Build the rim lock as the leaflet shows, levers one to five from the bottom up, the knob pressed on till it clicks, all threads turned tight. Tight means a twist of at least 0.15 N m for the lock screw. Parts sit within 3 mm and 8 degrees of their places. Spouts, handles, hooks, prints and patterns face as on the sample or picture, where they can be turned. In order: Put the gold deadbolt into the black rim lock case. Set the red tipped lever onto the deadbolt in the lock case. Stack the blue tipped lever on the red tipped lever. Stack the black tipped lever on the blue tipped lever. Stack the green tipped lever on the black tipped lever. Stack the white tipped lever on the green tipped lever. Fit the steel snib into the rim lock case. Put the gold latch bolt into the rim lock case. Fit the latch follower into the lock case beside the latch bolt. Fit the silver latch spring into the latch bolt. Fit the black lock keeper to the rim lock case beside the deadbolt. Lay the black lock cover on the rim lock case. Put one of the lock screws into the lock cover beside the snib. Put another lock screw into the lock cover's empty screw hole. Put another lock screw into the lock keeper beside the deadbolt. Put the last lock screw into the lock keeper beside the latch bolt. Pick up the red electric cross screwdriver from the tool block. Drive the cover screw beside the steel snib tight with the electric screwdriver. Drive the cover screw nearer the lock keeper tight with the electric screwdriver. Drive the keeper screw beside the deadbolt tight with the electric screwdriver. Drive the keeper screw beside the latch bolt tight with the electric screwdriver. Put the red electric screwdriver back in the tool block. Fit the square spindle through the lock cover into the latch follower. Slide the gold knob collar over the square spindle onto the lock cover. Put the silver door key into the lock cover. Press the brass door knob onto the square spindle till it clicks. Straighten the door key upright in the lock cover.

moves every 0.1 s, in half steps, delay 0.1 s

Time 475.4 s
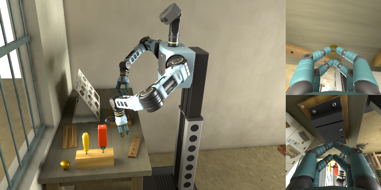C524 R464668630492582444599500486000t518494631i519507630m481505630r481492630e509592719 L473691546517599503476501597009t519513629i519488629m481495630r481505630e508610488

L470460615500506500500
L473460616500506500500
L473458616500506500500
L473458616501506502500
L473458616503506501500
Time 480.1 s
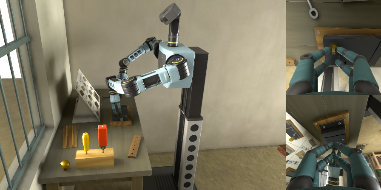C524 R461668649492582443599500486000t518494631i519507631m481505630r481492630e522593723 L459685598515599502487500599017t519517631i519484631m481485631r481516631e486614531

R499500513 Li500499500
hold
L503490498
R503498498 L503480498
L503462498
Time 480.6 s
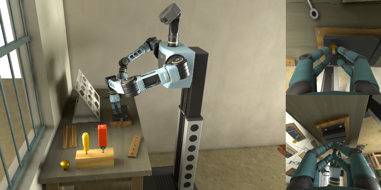C524 R460668651492582443599500486000t518494631i519507631m481505630r481492630e523593723 L459684598515599502486500599019t519518631i519482631m481483631r481518631e486613531

L502452499
L502454499
L502464499
L503480498
hold
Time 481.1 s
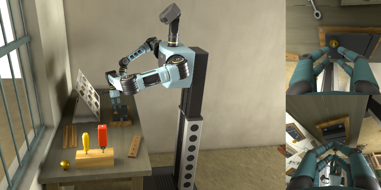C524 R460668651492582443599500486000t518494631i519507631m481505630r481492630e523593723 L459675598515599502486500599019t519518631i519482631m481483631r481518631e485609529

hold
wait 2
Lt500507502i500493502m500493502r500507502
Lt500523504i500477504m500477504r500522504
Lt500538502i500462502m500462502r500538502
Lt500539498i500460498m500460498r500540498
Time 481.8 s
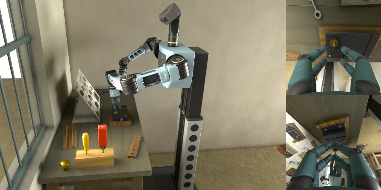C524 R460668651492582443599500486000t518494631i519507631m481505630r481492630e523593723 L459675598515599502487500599061t519540635i519463635m481463635r481537635e485609529

Lt500526496i500471496m500471496r500529496
hold
hold
hold
L501498497500494500500t500494500i500505500m500505500r500495500
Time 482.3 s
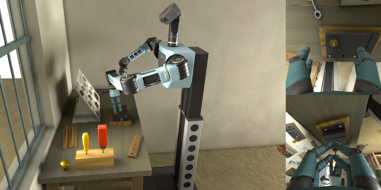C524 R460668651492582443599500486000t518494631i519507631m481505630r481492630e523593723 L459675598515599502487500599112t519566631i519434631m481435631r481566631e485609529

L497498495500488500500t500488500i500512500m500511500r500488500
L492500491499474503500m500511500
L490502488499460503500t500490499i500510499m500510499r500490499
L485502484499446503500t500490499i500510499m500510499r500490499
L481502479498434501500t500489497i500511497m500511498r500489497
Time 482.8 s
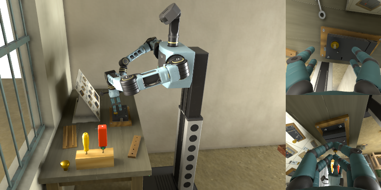C524 R460668651492582443599500486000t518494631i519507631m481505630r481492630e523593723 L457675597513599504464501593084t519550631i519449631m481449631r481551631e485610527

L478502476498428501500t500488489i500512490m500512491r500488490
L478504476498424504500t500483482i500516484m500515485r500484484
L476504478498424504500t500486484i500515484m500515483r500485484
L476504478498422504500t500490489i500512488m500512487r500488488
L476502478498422501500t500491495i500509492m500509491r500491492
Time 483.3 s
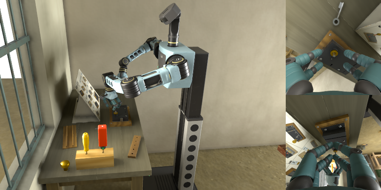C524 R460668651492582443599500486000t518494631i519507631m481505630r481492630e523593723 L451676592507599509419501558040t519527612i519471614m481471614r481529614e487611522

L476502478497422502500t500497498i500508495m500508495r500492495
L476502478496424501500t500497499i500502498m500502498r500498498
L476504478496424501500t500498499i500502499m500502499r500498499
L476504478497424499500t500498499i500502499m500503499r500498499
L477506479498422501500t500496497i500507496m500507496r500493496
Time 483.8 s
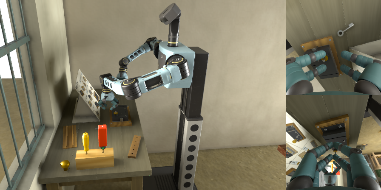C524 R460668651492582443599500486000t518494631i519507631m481505630r481492630e523593723 L445677587502600509400502502028t519522609i519477609m481477610r481523609e488612520

L480508480497422502500t500498499i500503498m500503498r500497498
L482512483496422501500t500500501i500500501m500500501r500500501
L485518484496422498500i500498502m500498502r500502502
L487522487498424497500
L490526488499424498500
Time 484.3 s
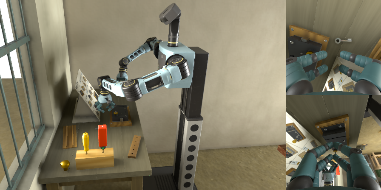C524 R460668651492582443599500486000t518494631i519507631m481505630r481492630e523593723 L440681584498600506417502445025t519521609i519479609m481479609r481521609e488614521

L491528489499424498500
L491530489499422498500
L492530491498422497500
L491528489498422497500
L491528489498422497500
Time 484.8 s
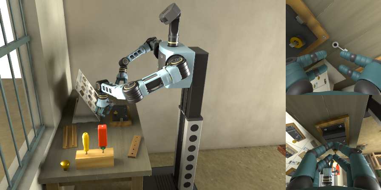C524 R460668651492582443599500486000t518494631i519507631m481505630r481492630e523593723 L437687582498600503463502407026t519521609i519479609m481479609r481521609e489618524

L489528490499424498500
L491530489499424498500
L491530489499424498500
L491528489498426497500
L492528491499434498500
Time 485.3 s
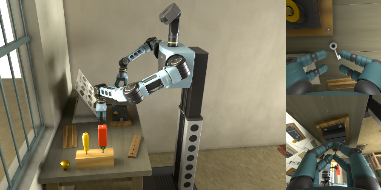C524 R460668651492582444599500486000t518494631i519507631m481505630r481492630e523593723 L435694579499600501521501402026t519521609i519479609m481479609r481521609e490622528

L495526492499446498500
L496526493500466500500
L499524496500482500500
hold
L503506498
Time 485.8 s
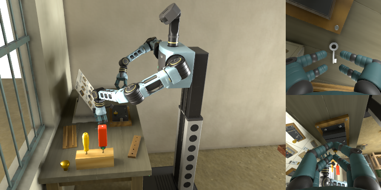C524 R460668651492582443599500486000t518494631i519507631m481505630r481492630e523593723 L434700578500600500546500411026t519521609i519479609m481479609r481521609e491624532

hold
hold
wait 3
L502506499
L502516499500502500500
L502530499
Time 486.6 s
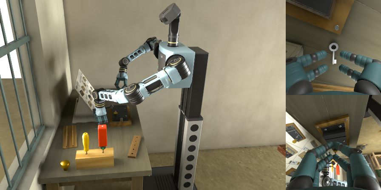C524 R460668651492582443599500486000t518494631i519507631m481505630r481492630e523593723 L434701578500600500546500411026t519521609i519479609m481479609r481521609e491624533

L504540499
L503538498500502500500
L504528499
L503514498
L503506498
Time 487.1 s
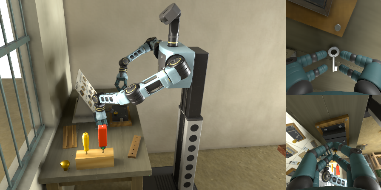C524 R460668651492582443599500486000t518494631i519507631m481505630r481492630e523593723 L434708579501600500545500410026t519521609i519479609m481479609r481521609e492626537

hold
hold
hold
Lt500495500i500505500m500505500r500495500
hold
Lt500495500i500505500m500505500r500495500
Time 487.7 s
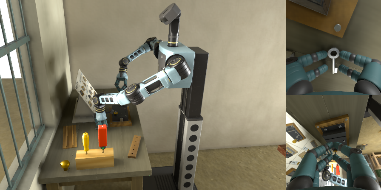C524 R460668651492582443599500486000t518494631i519507631m481505630r481492630e523593723 L434709579501600500544500410019t519517609i519482609m481482609r481518609e492626537

Rt500502499 Lt500500499i500500499m500505500r500495500
Lt500501500i500499500m500505500r500495500
Lm500505500r500495500
Lm500505500r500495500
Lm500505500r500495500
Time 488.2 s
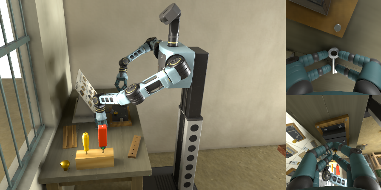C524 R460668651492582443599500486000t518494631i519507631m481505630r481492630e523593723 L434709579501600500544500410019t519517609i519482609m481489609r481511609e492626537

Lm500505500r500495500
Lm500505500r500495500
Lt500497498i500505497m500503497r500497497
hold
Lm500502497
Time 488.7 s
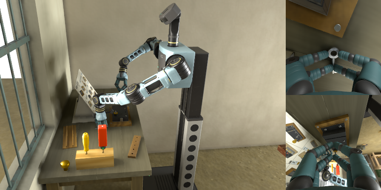C524 R460668651492582443599500486000t518494631i519507631m481505630r481492630e523593723 L434709578500600500544500410015t519516608i519484608m481493609r481507609e492626537

Li500503499r500497498
Lt500498499m500503498r500497498
Lt500497499i500504498m500504497r500496497
Lt500497498i500505497
Lt500496498i500506497m500505496r500495496
Li500506496m500506496r500494496
Li500507496
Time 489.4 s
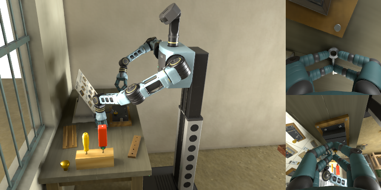C524 R460668651492582443599500486000t518494631i519507631m481505630r481492630e523593723 L434709579501600500544500410015t519516608i519484608m481493608r481507608e492626537

L502496499t500495497i500508495m500507495r500493495
L502494499
L502488499t500494496i500509494m500508494r500492494
L503486498
L503484498i500510493m500509493r500491493
L503482498t500493496i500511493
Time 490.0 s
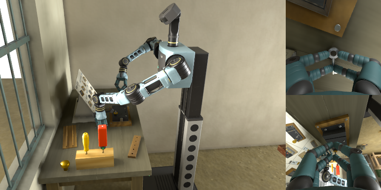C524 R460668651492582443599500486000t518494631i519507631m481505630r481492630e523593723 L434707579500600500544500410015t519516608i519484608m481493608r481507608e492626536

L501474497t500492495i500511492m500510492r500490492
L502464499
L502462499t500492494i500513491m500511491r500489491
L503468498
L503478498t500491493i500514490m500512490r500488490
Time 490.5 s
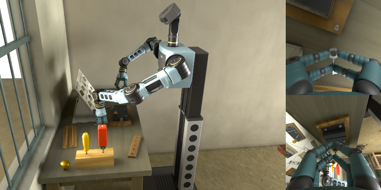C524 R460668651492582443599500486000t518494631i519507631m481505630r481492630e523593723 L434700578500600500545500410015t519516608i519484608m481493608r481507608e491624532

hold
L502494499t500490493i500515489m500513489r500487489
hold
Li500516488m500514488
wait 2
L504498499500506500500
